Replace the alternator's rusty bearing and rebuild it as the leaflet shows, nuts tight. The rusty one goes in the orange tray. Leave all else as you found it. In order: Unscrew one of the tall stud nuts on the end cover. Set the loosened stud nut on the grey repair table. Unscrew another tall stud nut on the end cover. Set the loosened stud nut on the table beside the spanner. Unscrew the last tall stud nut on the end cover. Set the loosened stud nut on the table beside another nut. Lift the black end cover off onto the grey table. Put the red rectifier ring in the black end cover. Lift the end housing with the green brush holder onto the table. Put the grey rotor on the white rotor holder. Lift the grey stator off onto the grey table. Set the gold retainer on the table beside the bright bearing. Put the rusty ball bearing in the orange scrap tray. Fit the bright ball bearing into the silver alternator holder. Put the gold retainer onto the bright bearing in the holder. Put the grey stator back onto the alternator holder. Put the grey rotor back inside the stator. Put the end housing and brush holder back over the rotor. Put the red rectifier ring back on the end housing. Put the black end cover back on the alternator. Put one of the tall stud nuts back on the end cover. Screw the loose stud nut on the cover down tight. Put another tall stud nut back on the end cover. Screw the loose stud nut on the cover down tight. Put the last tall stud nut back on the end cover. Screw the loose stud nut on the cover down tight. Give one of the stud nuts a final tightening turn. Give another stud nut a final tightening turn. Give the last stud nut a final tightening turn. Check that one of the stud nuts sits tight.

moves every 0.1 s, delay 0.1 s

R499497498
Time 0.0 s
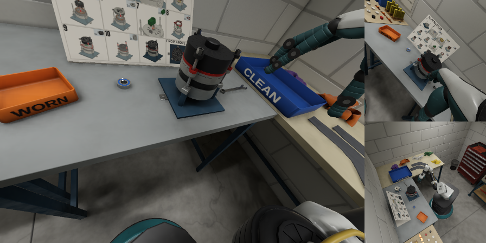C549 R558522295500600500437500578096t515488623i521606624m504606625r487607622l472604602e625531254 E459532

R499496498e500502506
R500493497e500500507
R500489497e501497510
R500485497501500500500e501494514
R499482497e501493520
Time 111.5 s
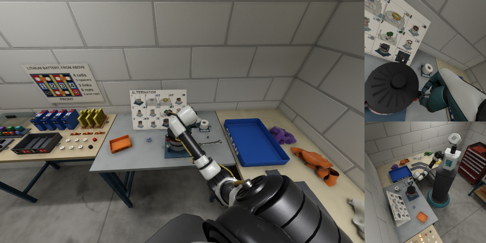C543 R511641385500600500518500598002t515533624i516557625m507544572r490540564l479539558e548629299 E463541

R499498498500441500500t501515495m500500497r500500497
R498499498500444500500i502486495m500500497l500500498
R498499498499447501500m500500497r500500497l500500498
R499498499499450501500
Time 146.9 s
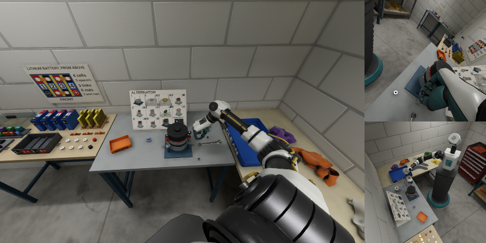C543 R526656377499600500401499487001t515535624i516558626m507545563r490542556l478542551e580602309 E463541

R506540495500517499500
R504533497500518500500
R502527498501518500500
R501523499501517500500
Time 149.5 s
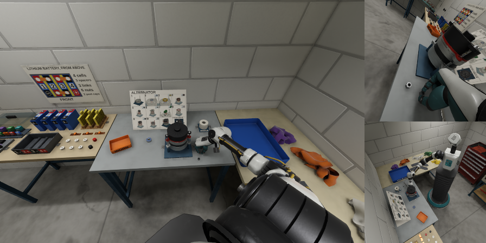C543 R528683376500600501404499529004t517533625i516559626m507545563r490543555l478542551e579613299 E463541

Rt499496500i499506500m500499505r500498506l501497503
Rt498496500i499505500m500499504r500499504l500499504
Rm500499506r500497504l500499503
R500494500t498498500i500501500m500500505r500499505l500499505
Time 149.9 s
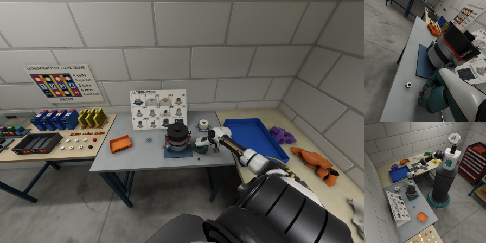C543 R528683376500600501404499529010t516529624i515565625m507544567r490541560l478540554e579613299 E463541

R499486500m500500505
R499474500t500504499i500497499m499500504r500501504l501500504
R499464500t501510498i501491498m499500500r500501500l501500500
R500458499t501503500i501497500m500500501r500500501l501500501
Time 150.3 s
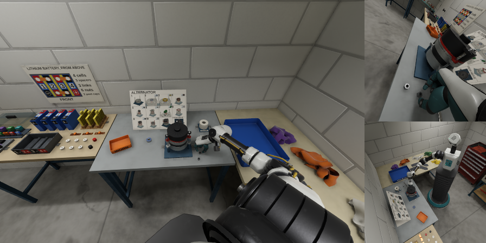C543 R528677376500600501404499529009t515530624i515564625m506543573r490540565l479539559e584607300 E463541

R499455499t501505499i501495499m500500499r500500499l500500499
R499455499t500496501i499504501m500500502r500500501l500500501
R499455499
R499461499
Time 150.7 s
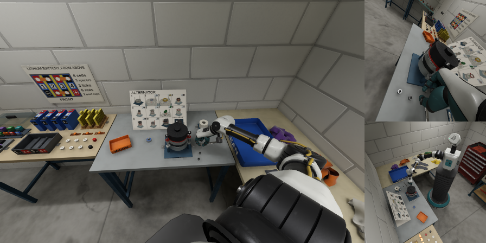C543 R528659376500600501404499529004t515533624i516561625m506543574r490540565l479539559e593587306 E463541

R499470499
R499478499
R500481499499499500500
R499484500e482440523
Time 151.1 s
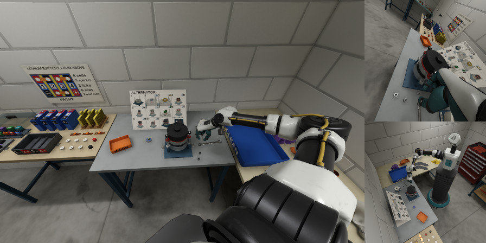C543 R528648376500600501404499529008t515530624i515564625m506543575r490540566l479539559e593562313 E463541

R498490501e484457517
R498495500500501499500e491482508
Re501501500
R501497498500500500500
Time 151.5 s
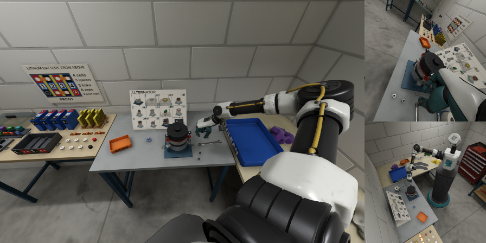C543 R528645376500600500404500529008t515530624i515564625m506543575r490540566l479539559e589550318 E463541

hold
R500498498
R499497498
R498496498
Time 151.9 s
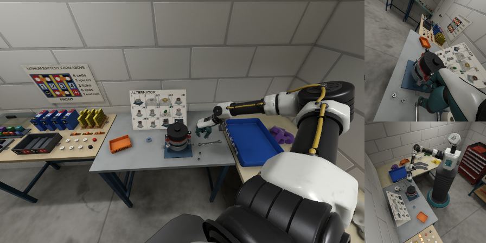C543 R528645376500600500404500529008t515530624i515564625m506543575r490540566l479539559e589551318 E463541

hold
hold
R500498498
hold
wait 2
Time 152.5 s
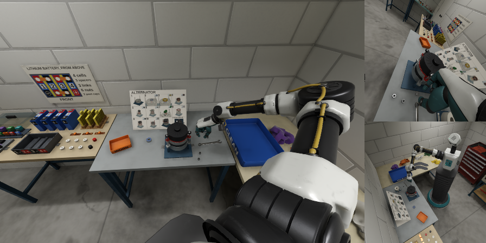C543 R528645376500600500404500529008t515530624i515564625m506543575r490540566l479539559e589551318 E463541

hold
R499498498500500500500
hold
hold
R500498498
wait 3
R500497499
R500495501
R501494503501500501500e507513494
R501492505e512521490
R502492506501500501500e512525489
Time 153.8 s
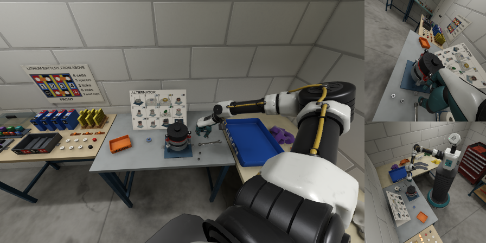C543 R528644378499600500404499529008t515530624i515564625m506543575r490540566l479539559e591554316 E463541

R502491508502500501500e510528490
R501491510502501501500
R499491511502501501500
R497492511502502501500
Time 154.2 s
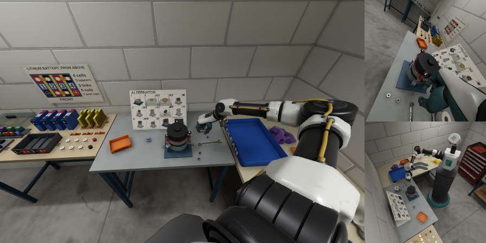C543 R529641382498600503404497529008t515530624i515564625m506543575r490540566l479539559e594567312 E463541

R495492512
R492493513501503500500
R488493514501503500500
R484493514501504500500
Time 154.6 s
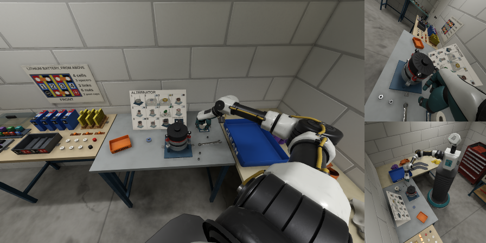C543 R526638387497600504405496532008t515530624i515564625m506543575r490540566l479539559e590583311 E463541

R480492514500504499500
R477491512499504499500
R475489511499504499500
R473487509499504499500
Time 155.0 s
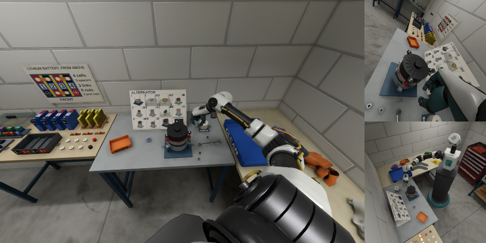C543 R519635393498600504407496537008t515530624i515564625m506543575r490540566l479539559e577599314 E463541

R473486508499504499500
R474485506499504499500
R476485504499503499500
R479486503499502499500
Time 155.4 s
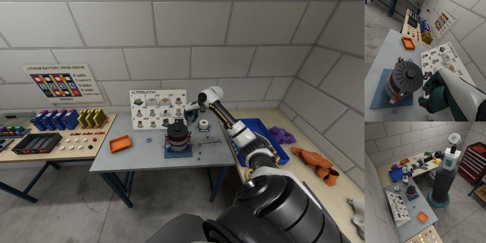C543 R509630396499600502410498543008t515530624i515564625m506543575r490540566l479539559e562606318 E463541

R482487502499502499500
R486489500
R491492499499501500500
R496495498
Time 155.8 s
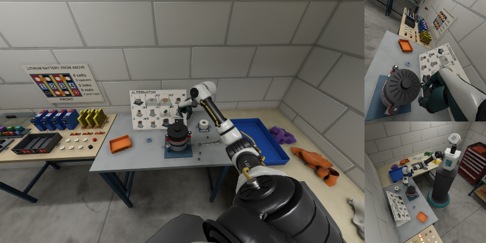C543 R502626397500600500411500545008t515530624i515564625m506543575r490540566l479539559e554608321 E463541

R499497499
hold
hold
R499498498
Rt500498501i500503501m500500501
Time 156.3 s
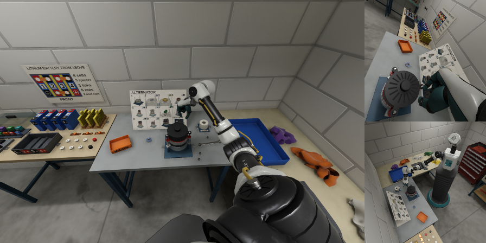C543 R501626397500600500411500545008t515530624i515564625m506543575r490540566l479539559e553608321 E463541

Rt499488502i500511501m500499510
Rt500477502i501523502m499513533
Rt500466499i505532500m498542546
Rt501472498i506524500m498555538
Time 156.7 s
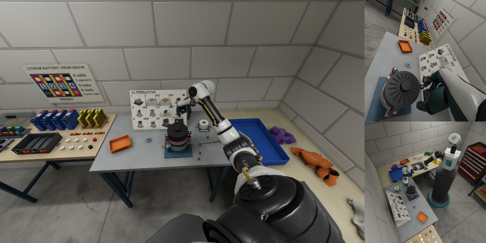C543 R501626397500600500411500545048t515508626i517587628m505556609r490540566l479539559e553608321 E463541

Ri504515498m501544517
Rt500490498i504509498m502522502
Rm502513499
hold
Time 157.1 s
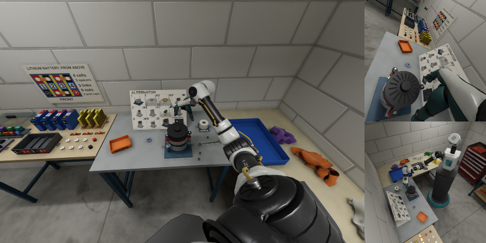C543 R501626397500600500411500545096t515489623i523603625m506601626r490540566l479539559e553608321 E463541

Rt500502501i501500500m500500499
R498498497t500514501i501489500m500489500
R495498495t500516501m500488500
R493498493t500512500i500491499m500487500
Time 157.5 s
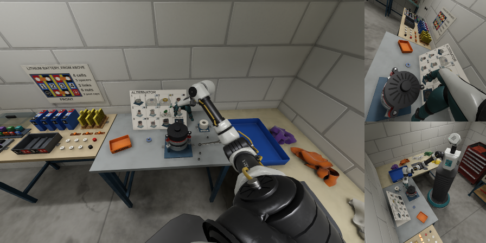C543 R501626397500600500411500545082t515498624i524593626m506596625r490540566l479539559e553608321 E463541

R492497493i500490499m500488500
R492498492i500488500m500488500
R492500492t500502498i500494500m500495500
R491504491t500505500m500499500
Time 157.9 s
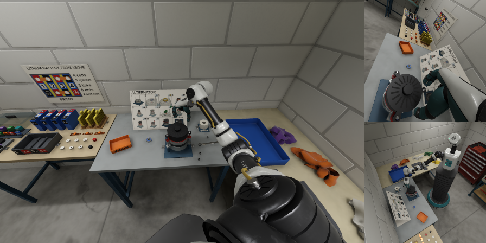C543 R498626394500600500411500545063t515504624i524582625m506583625r490540566l479539559e552610320 E463541

R491506491t500509500i500496500m500496499r500500499l500500499
R490508491t500505500i500498500m500497500r499500500l500500501
R490508491t500504500i500498500l500500501
R492510493t500509500i500496500m500496500r500500499l500500499
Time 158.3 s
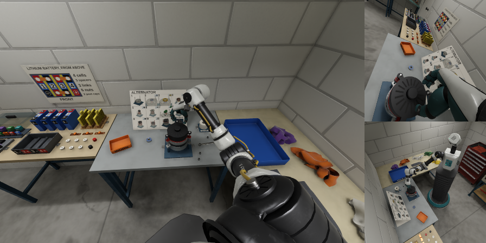C543 R494629391500600500411500545053t515512624i524580625m506580625r490540566l479539560e549613318 E463541

R495512495t501519498i499491499m500491498r500500497l501500497
R497513496t500499500i500501500m500501500r500500501l501500500
R498513497r500500502l500500501
R498512497501500500500r500500502
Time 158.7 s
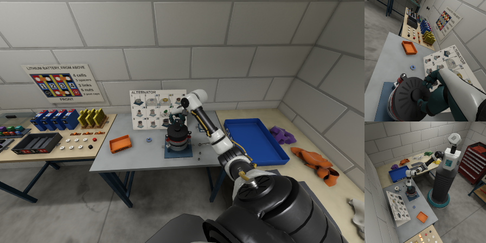C543 R492635390500600500411500545046t515517624i524578625m506578625r490540566l479539559e548616315 E463541

R498511497t500496500
R499509498t500499500
R499507499
R499506499
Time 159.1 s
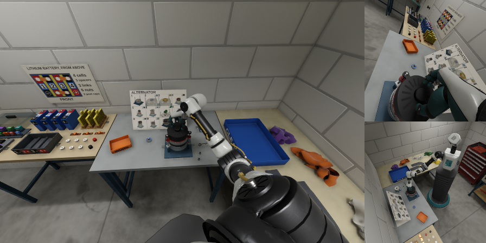C543 R492640390500600500411500545052t515513624i524580625m506580625r490540566l478539559e548618314 E463541

R499505498
R500503498
R500501498
hold
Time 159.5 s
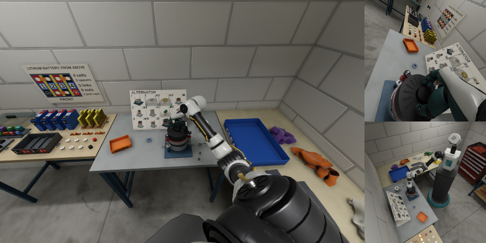C543 R492642389500600500411500545052t515513624i524580625m506580625r490540566l478539559e548618313 E463541

Rt500502500i500499500m500499500
Rt500505500i500495500m500495500
Rt500505500
Rt500505500i500495500m500495500
Rt500504500i500495500m500495500
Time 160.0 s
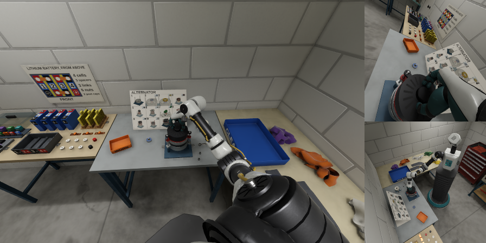C543 R492642389500600500411500545043t515517624i524576625m506576625r490540566l478539559e548618313 E463541

Rt500504500i500495500m500495500
Rt500504500i500495500m500495500
Rt500504500i500495500m500495500
Rt500501500i500495500m501500500
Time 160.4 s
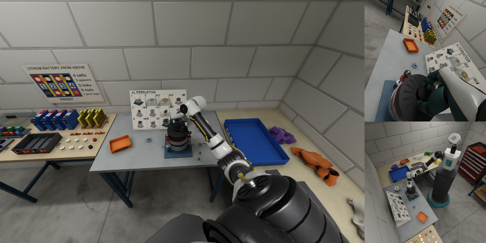C543 R492642389500600500411500545033t515521625i524569626m506570625r490540566l478539559e548618313 E463541

Rt500506498i500498499m500498499
Rt501518496i499493498m500493497r500500497l501501498
Rt502528492i498489497m499487496
Rt502528491i498487496m499487495r500500497l501500497
Ri498485496m500486495r500500497l500500498
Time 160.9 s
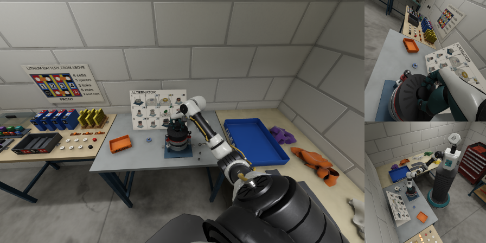C543 R492642389500600500411500545030t515524624i524569625m506569625r490540563l479540557e548618313 E463541

Rt503527491r500500497l500500498
Rr500500497l500500498
Rr500500497l501501498
hold
